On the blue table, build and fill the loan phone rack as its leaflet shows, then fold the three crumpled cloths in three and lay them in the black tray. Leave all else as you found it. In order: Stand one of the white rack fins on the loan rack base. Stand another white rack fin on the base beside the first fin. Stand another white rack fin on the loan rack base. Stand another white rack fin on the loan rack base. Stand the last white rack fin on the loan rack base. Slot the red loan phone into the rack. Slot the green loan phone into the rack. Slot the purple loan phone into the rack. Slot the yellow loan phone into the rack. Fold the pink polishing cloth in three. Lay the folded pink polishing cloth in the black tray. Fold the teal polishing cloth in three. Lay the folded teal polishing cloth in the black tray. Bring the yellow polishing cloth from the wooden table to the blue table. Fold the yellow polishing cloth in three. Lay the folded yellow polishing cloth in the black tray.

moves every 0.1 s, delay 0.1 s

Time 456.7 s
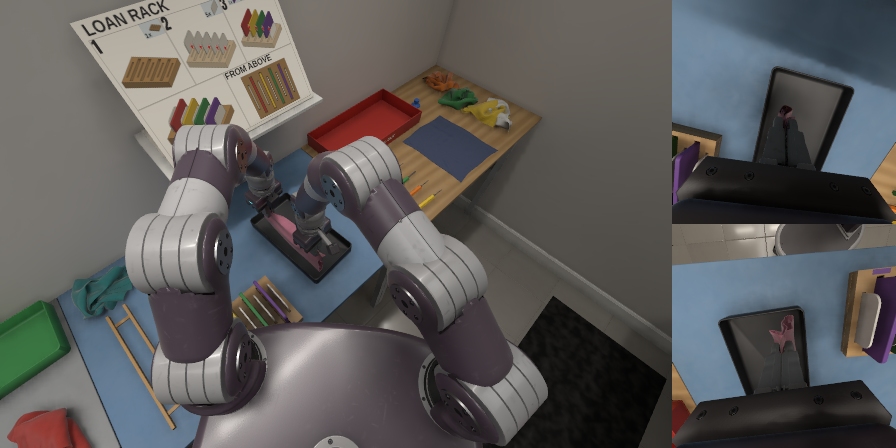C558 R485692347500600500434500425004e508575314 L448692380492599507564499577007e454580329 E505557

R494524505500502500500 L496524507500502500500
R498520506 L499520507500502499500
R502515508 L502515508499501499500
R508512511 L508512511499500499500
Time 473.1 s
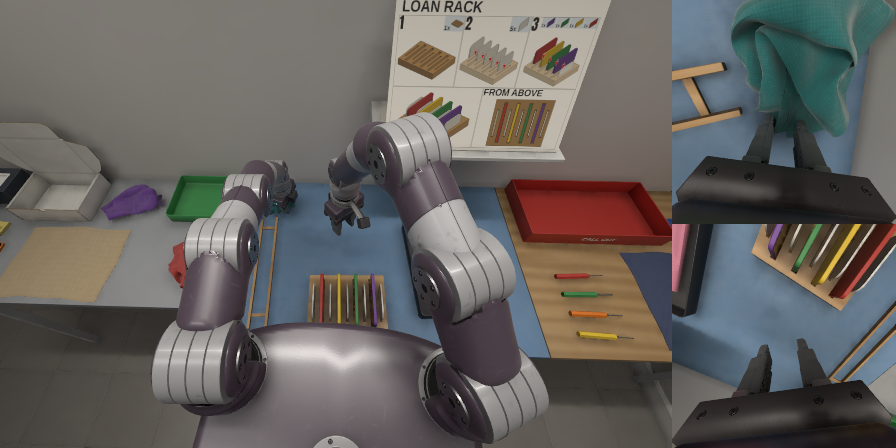C558 R506680359500600500423500436037e523569318 L458719406502598517534483592029e456619341 E505557

hold
L500501499
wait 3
L500501499500500500490
L500501499500500500490
L501500500500500501497
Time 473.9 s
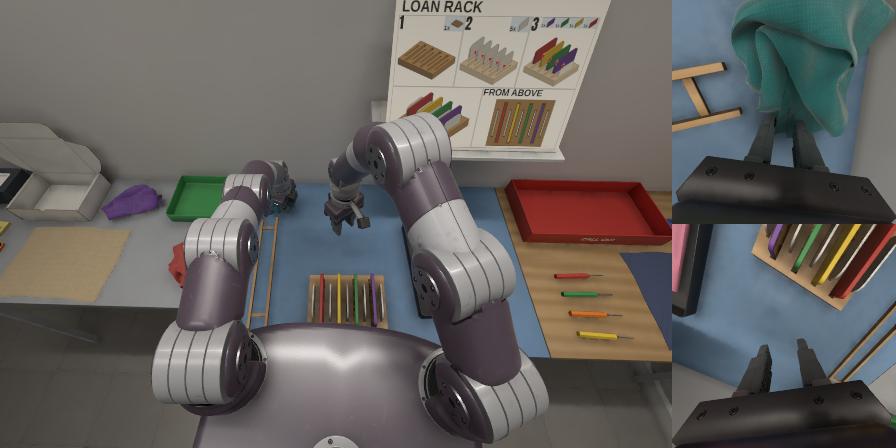C558 R506680360500600500423500436037e523569318 L457720406502598517534483592018e456620341 E505557

hold
hold
hold
L500501499500500500493
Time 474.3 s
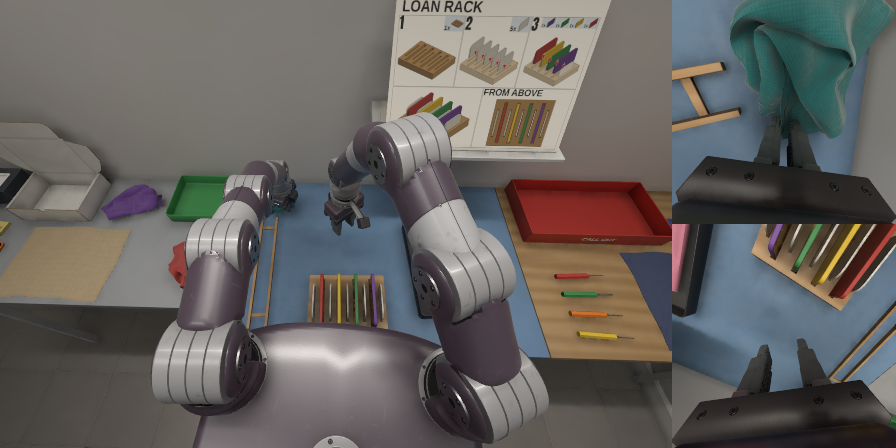C558 R506680359500600500423500436037e523569318 L458720406501599517534484592015e456620341 E505557

L500501499500500500493
L500501497
hold
hold
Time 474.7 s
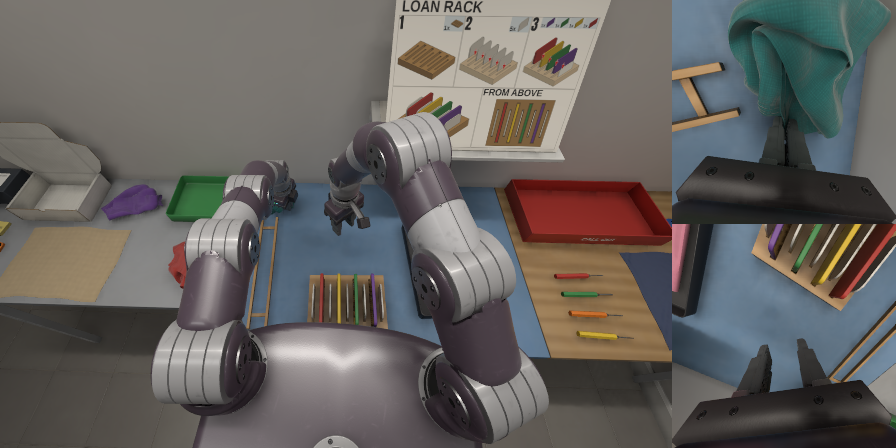C558 R506680360500600500423500436037e523569318 L457720406501598518534483592008e456620341 E505557

hold
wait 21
L501502498
hold
L500501497
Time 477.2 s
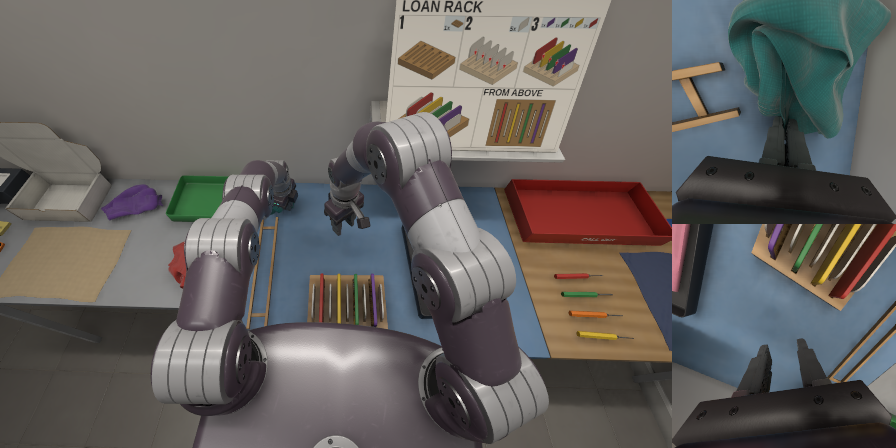C558 R506680360500600500423500436037e523569318 L458720406501598518534483592008e456620341 E505557

hold
hold
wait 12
L500502498
hold
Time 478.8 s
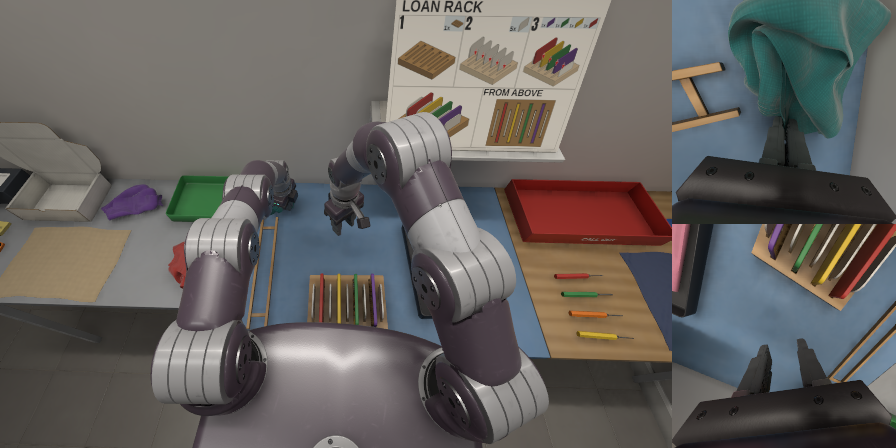C558 R506680359500600500423500436037e523569318 L458720406501598518534483592008e456620341 E505557

L500501497
hold
hold
hold
hold
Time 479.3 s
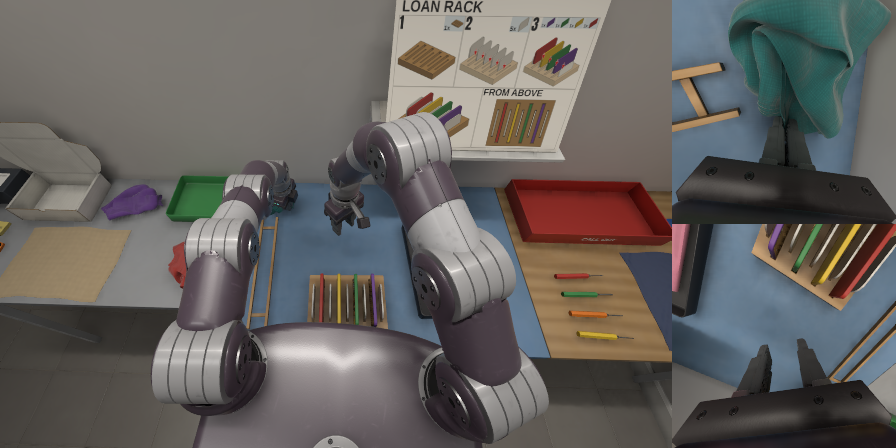C558 R506680359500600500423500436037e523569318 L457720406501598518534483592008e456620341 E505557

hold
L501499498
L501495498
L500489498500500500500
L500482498501500500495
L502474498503500499500
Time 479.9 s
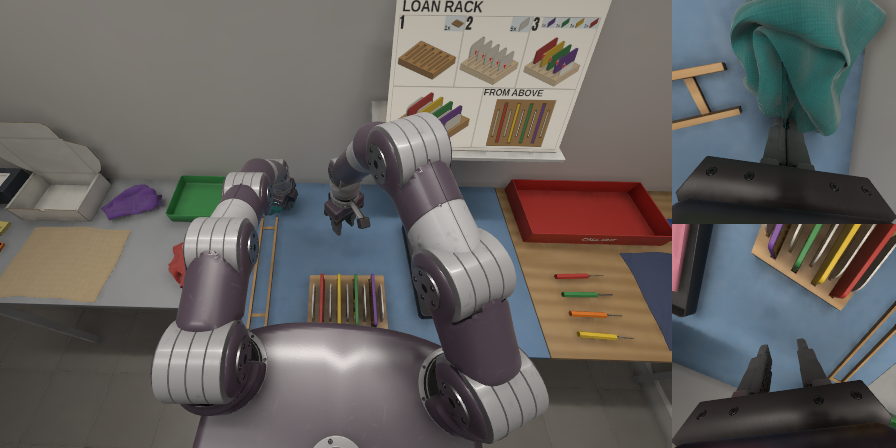C558 R506680359500600500423500436037e523569318 L458718406501598517534483592006e456617340 E505557

L503469498504500499500
L504465498505500500500
L505463499506500500500
L505462499507500499500
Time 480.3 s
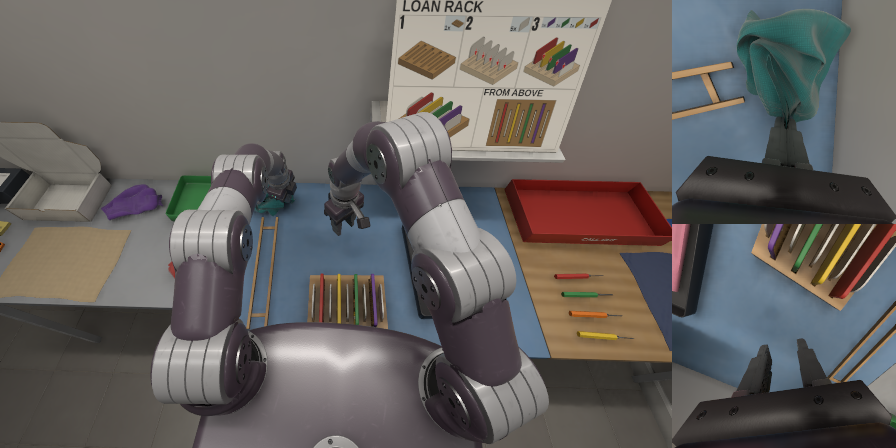C558 R506680359500600500423500436037e523569318 L458705405502597523534477591004e456603339 E505557

L505462498507500499500
L505461498507500499500
L505461498506500499500
L507461498506499499500
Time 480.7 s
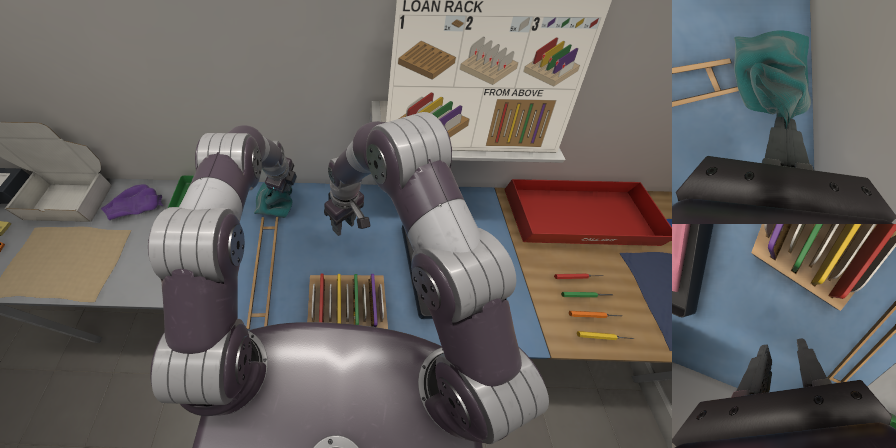C558 R506680359500600500423500436037e523569318 L460689405503594534534467588004e457587334 E505557

L509462496507499499500
L510461496507500499500
L511461495506500498500
L512461495506499498500
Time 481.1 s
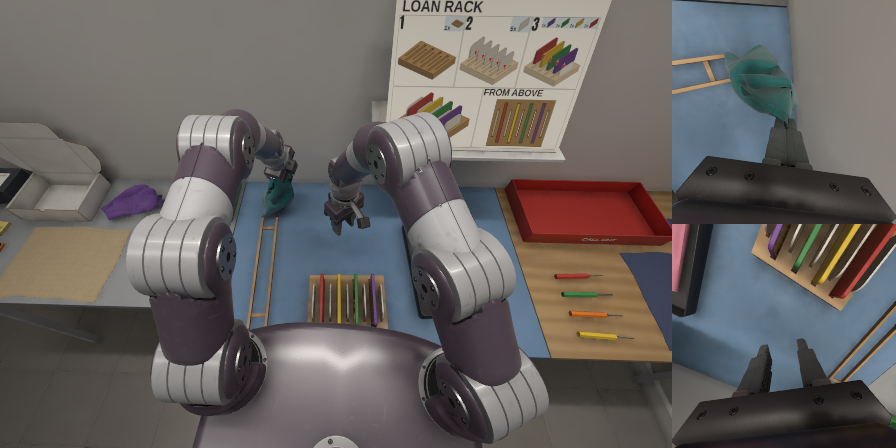C558 R506680359500600500423500436037e523569318 L464672404504590544532457584004e458573326 E505557

L511461495507499498500
L511461495507500498500
L511461495506500498500
L511462495506499498500
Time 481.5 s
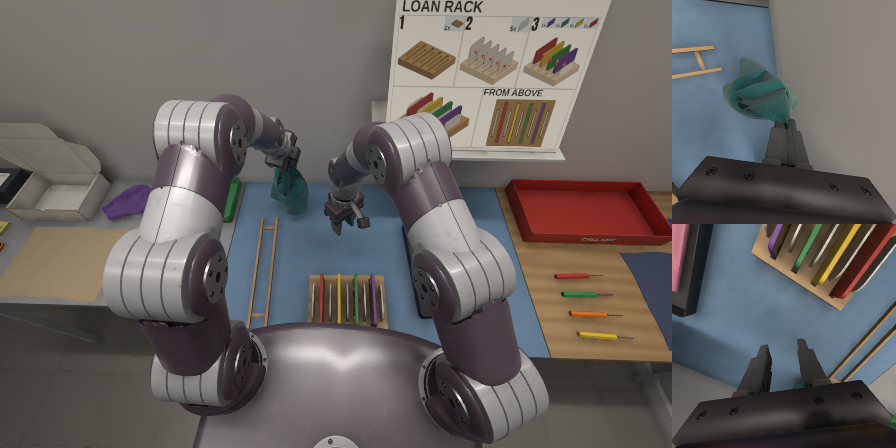C558 R506680359500600500423500436037e523569318 L468655403507585553530448580004e459562317 E505557

L510463496506499498500
L509471497505500499500
L506481497503500500500
L503490499502500499500
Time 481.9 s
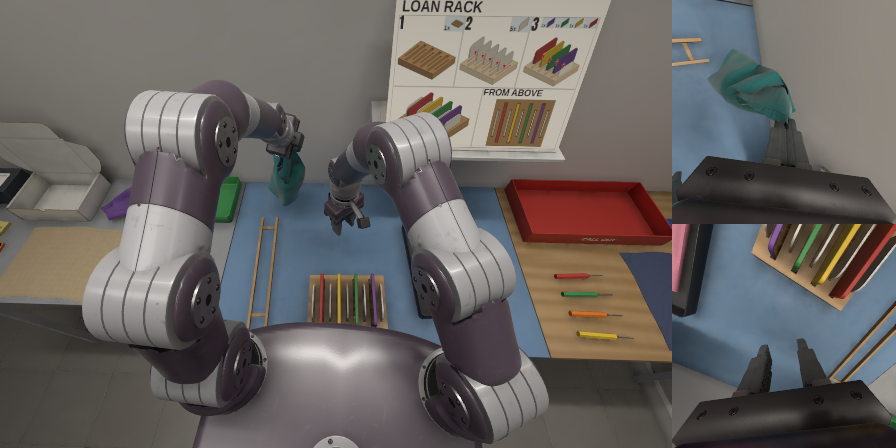C558 R506680360500600500423500436037e523569318 L472640401508580560528441576004e460554309 E505557

hold
L500499499
hold
hold
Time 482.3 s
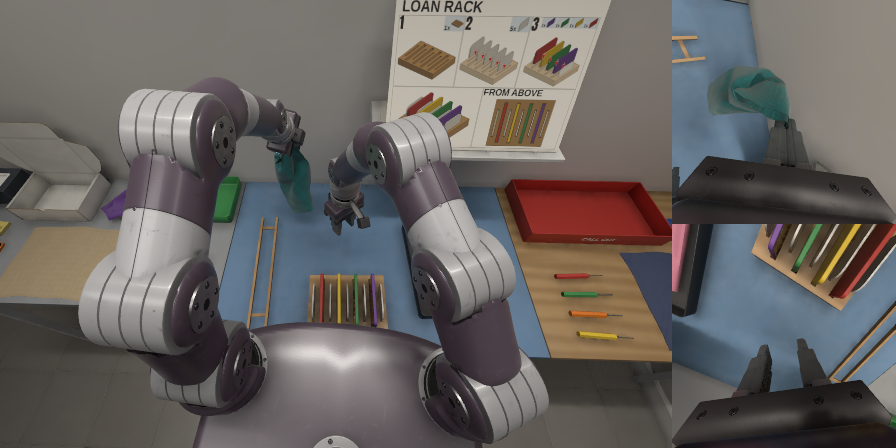C558 R506680360500600500423500436037e523569318 L473638401509579561527439575004e460553308 E505557

hold
hold
hold
hold
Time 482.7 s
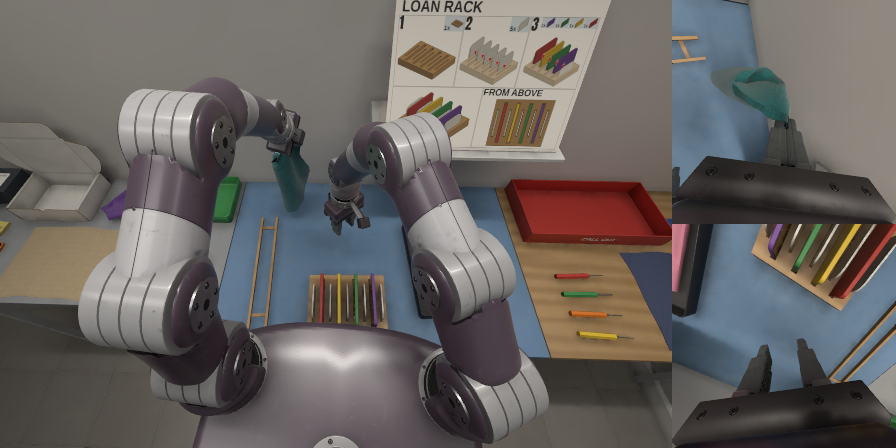C558 R506680360500600500423500436037e523569318 L473638401509579561527439575004e460553308 E505557

hold
hold
hold
hold
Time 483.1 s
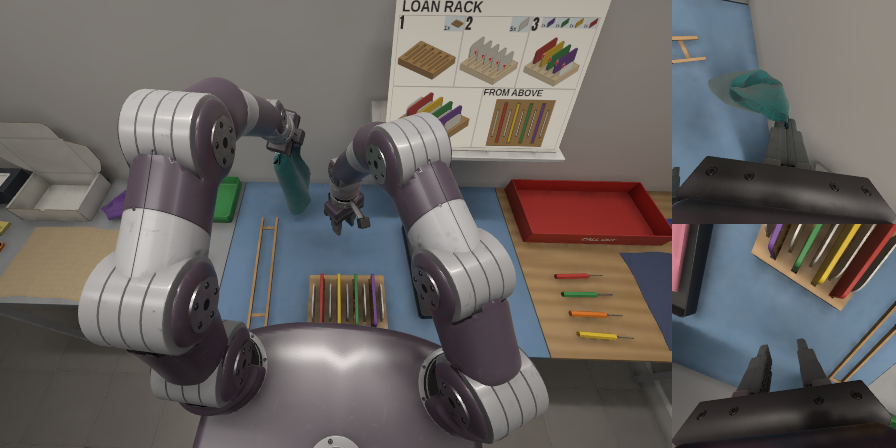C558 R506680360500600500423500436037e523569318 L473638401509579561527439575004e460553308 E505557

hold
hold
hold
hold
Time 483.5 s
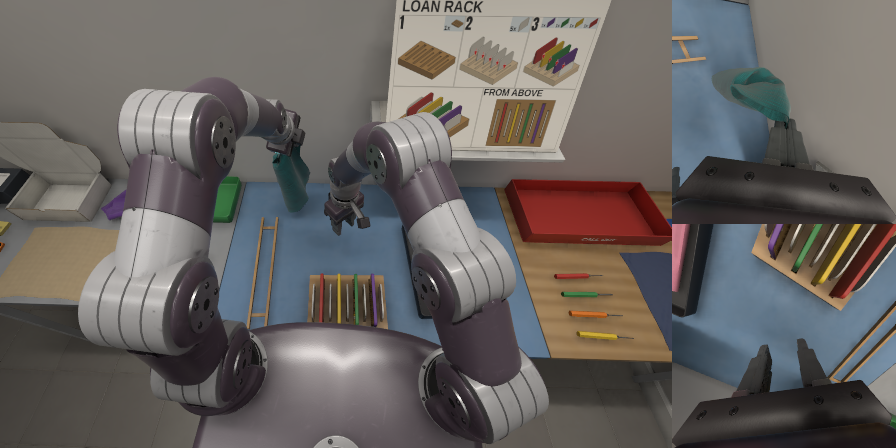C558 R506680360500600500423500436037e523569318 L473638401509579561527439575004e460553308 E505557

hold
hold
hold
hold
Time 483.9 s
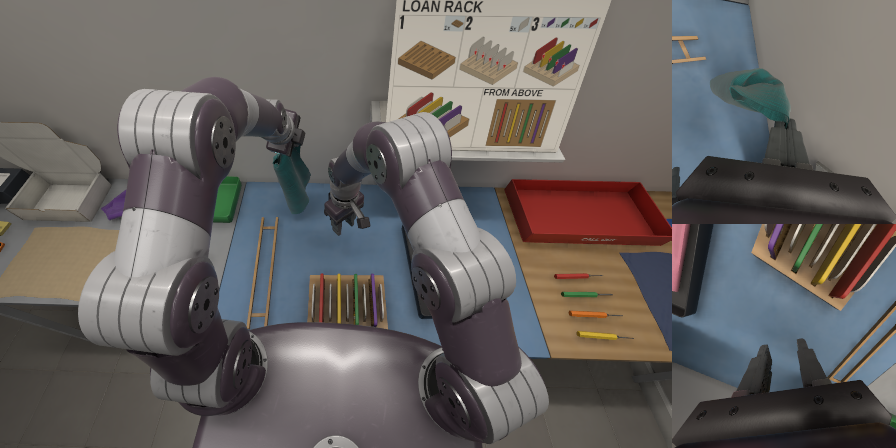C558 R506680360500600500423500436037e523569318 L473638401509579561527439575004e460553308 E505557

hold
hold
hold
hold
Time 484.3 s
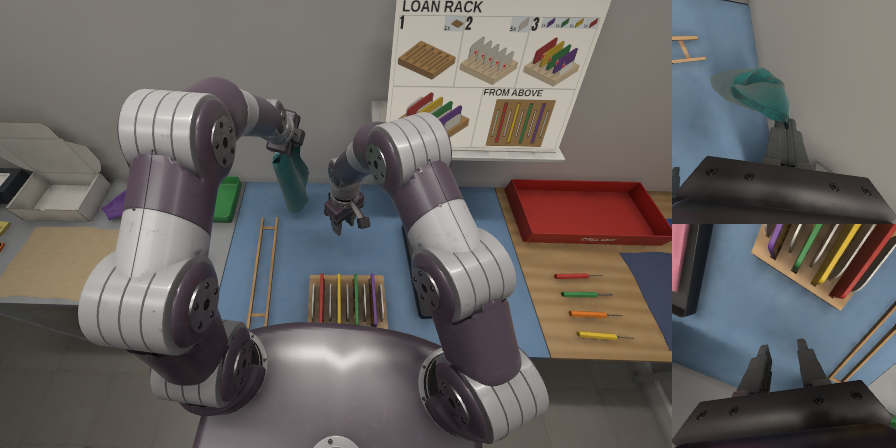C558 R506680360500600500423500436037e523569318 L473638401509579561527439575004e460553308 E505557

hold
hold
hold
hold
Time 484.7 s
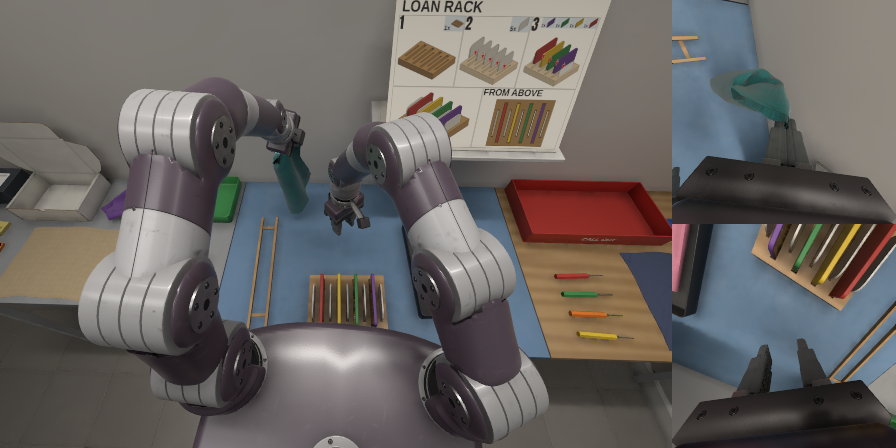C558 R506680360500600500423500436037e523569318 L473638401509579561527439575004e460553308 E505557

hold
hold
hold
hold
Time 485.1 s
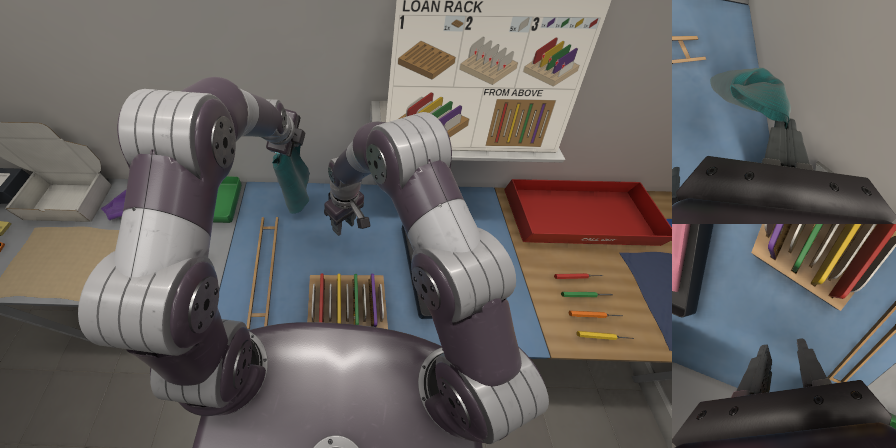C558 R506680360500600500423500436037e523569318 L473638401509579561527439575004e460553308 E505557

hold
R503499499500502500500 L498499501500490494500
R507500499500505500500 L494499504499481487500
R511501499500509500500 L493499505498477484500
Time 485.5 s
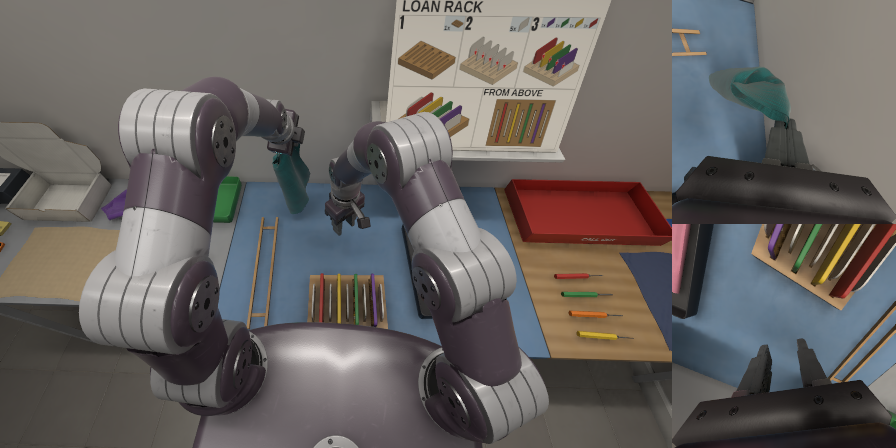C558 R507680360500600500421500438037e523569318 L472638402508579561516438577004e460553308 E505557

R514501499500512500500 L493499505498476483500
R516501498500513500500 L493498505499475482500
R517501498500514500500 L494498504499475481500
R516501499500514500500 L494498503499475481500
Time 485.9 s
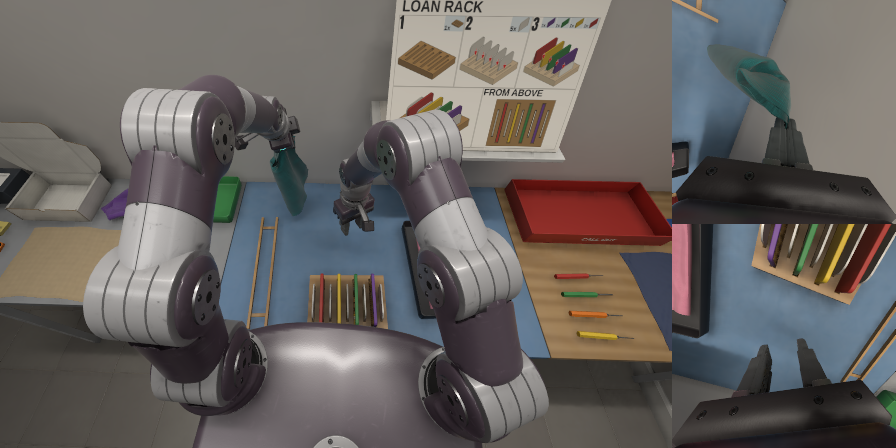C558 R513681359500600500412500453037e526568319 L469638404506579561471443576004e459554310 E505557

R516501499500513500500 L494499503498474481500
R516501499500513500500 L495499503498473480500
R517501499500514500500 L496499502499473479500
R517501499500514500500 L496499502499473479500
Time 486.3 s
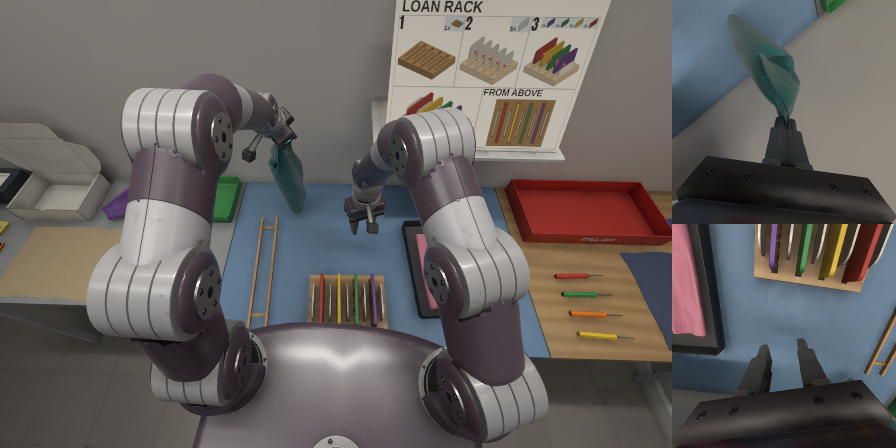C558 R520682359500600500404500473037e530568319 L466638406505579561428460557004e459555311 E505557

R516501498500513500500 L496499501499473479500
R516501498500513500500 L497499501499473479500
R516501499501514500500 L497499501498472479500
R516501499501514499500 L498499500498472479500
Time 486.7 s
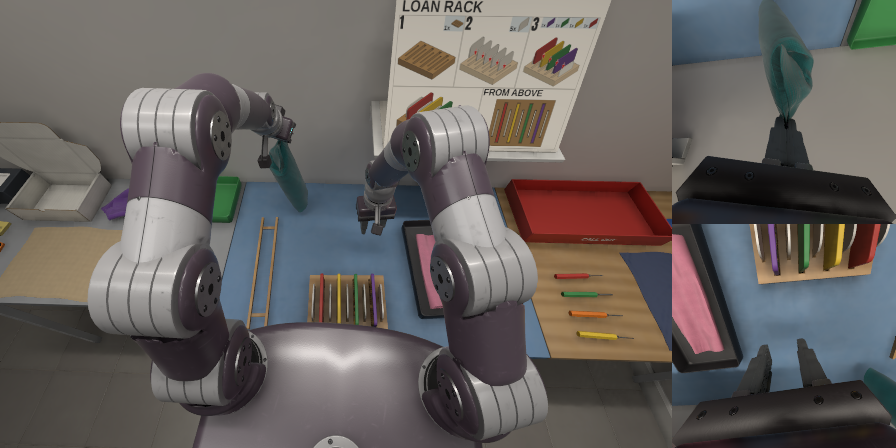C558 R527683359499600500400499494037e534568320 L464638407505579562403489522004e458555312 E505557

R517501499500513499497 L499499500499472478500
R516501499500513500500 L499499500499472478500
R516502498500514500500 L499498499499472478500
R516502498500514500500 L499499499499472478500
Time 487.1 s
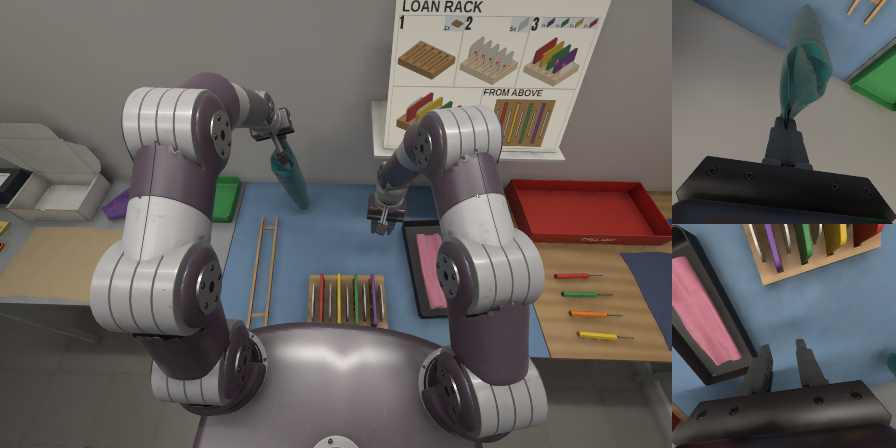C558 R534684359500600500401500515034e538567321 L463638408504579561405521479004e458555313 E505557

R516501499500513500500 L500499499499472478500
R516501499500513500500 L500499499499472478500
R516501499500514500500 L501501498499472478500
R516501499500514500500 L502506497498472478500
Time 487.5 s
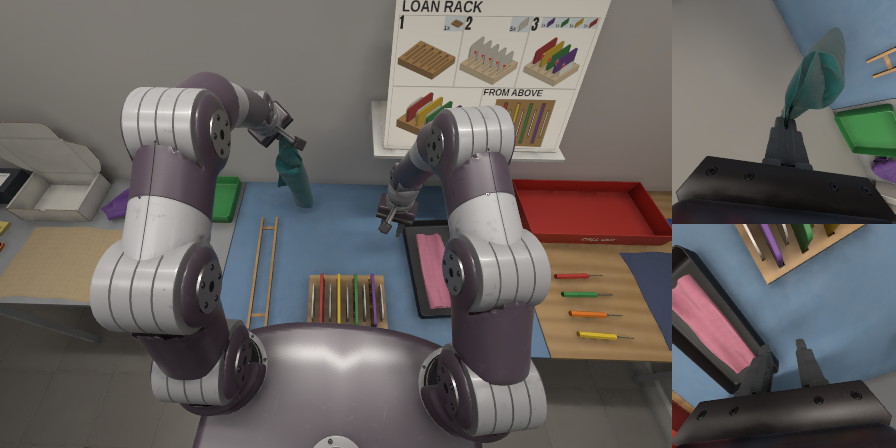C558 R541685358500600500406500535034e543568321 L463638408504579561434548443004e457555313 E505557

R516501499500513500500 L504511495497472478500
R516501499500513500500 L506515493496473479500
R516501499500513500500 L508518491495476482500
R516501499500514500500 L510520490494480485500
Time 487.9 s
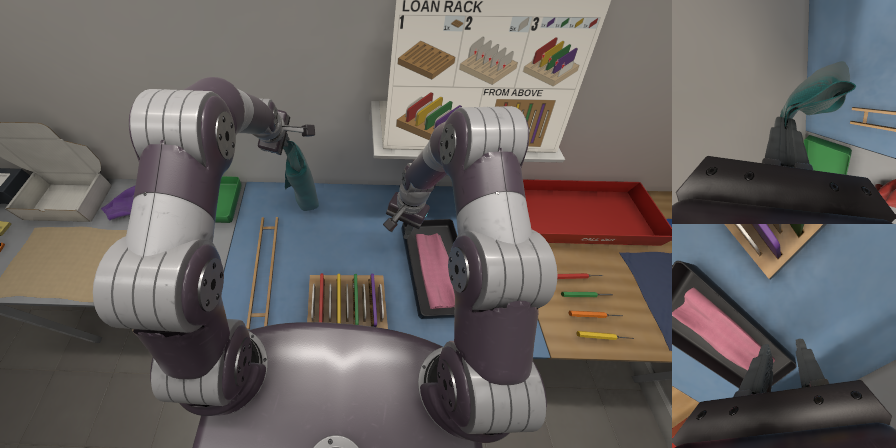C558 R548685358500600500415500553034e547568322 L465644406504581559480558421004e458557314 E505557

R516501498500514499500 L512522488493484488500
R516502498500513499500 L515523486492486489500
R516502499500513500500 L517525483491487490500
R516501499500513500500 L520527481490488492500
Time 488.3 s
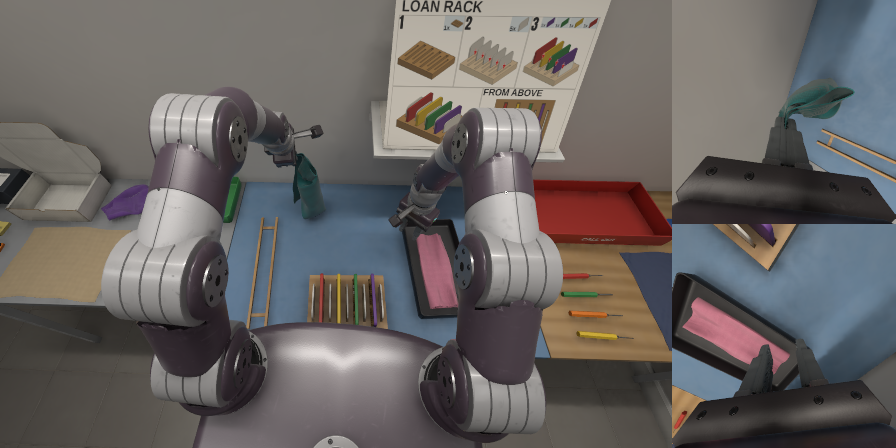C558 R555686358500600500428500570034e552569322 L471654401506586550510549414004e460560317 E505557

R515500499500513500500 L521528479490489493500
R512500499501510500500 L523529478489490494500
R507500499501506500500 L523530478489490495500
R503500499500503500500 L523530479490491496500
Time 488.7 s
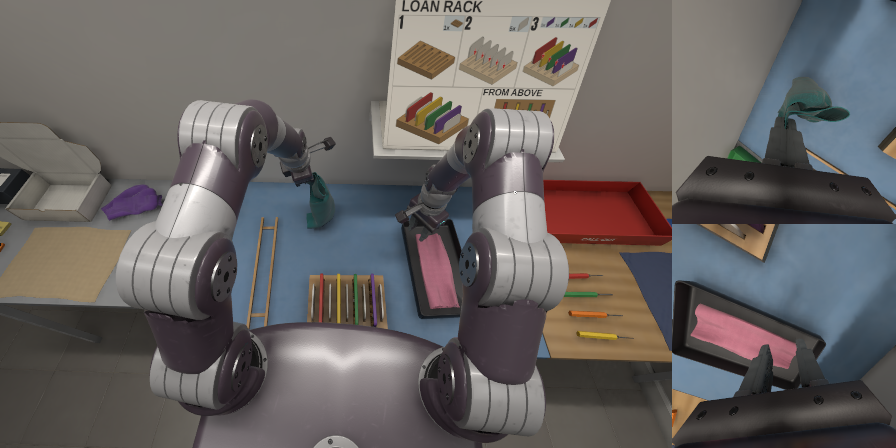C558 R560687358500600500441500581034e556570322 L480667392507593537529533410004e465565320 E505557

L524529478490492497500
L523529479490492498500
L522529480491492499500
L523529479492493499500
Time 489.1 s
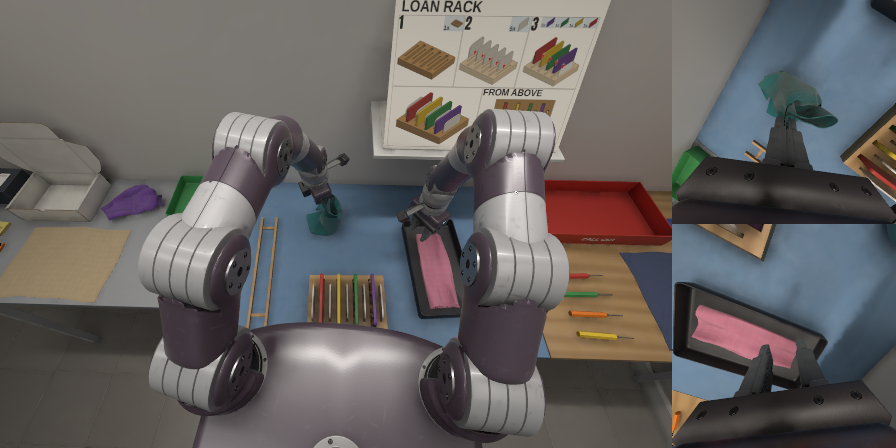C558 R561687358500600500443500582034e556570322 L490681383506597523542518411004e472572323 E505557

L524529479492493499500
L524529479492493500500
L524530479493494500500
L523529479494494500500
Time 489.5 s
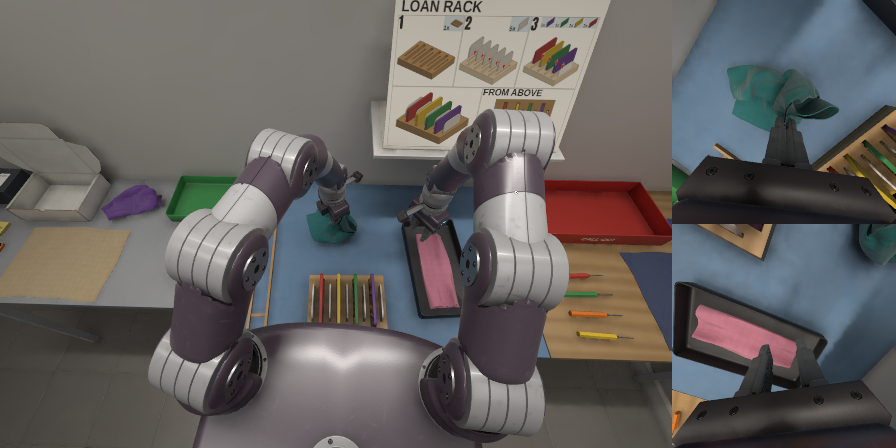C558 R561687358500600500443500582034e556570322 L501694374503599511551508414004e480581326 E505557

L522527481494495501500
L520525483495496501500
L517523486497497501500
L512520489498499500500
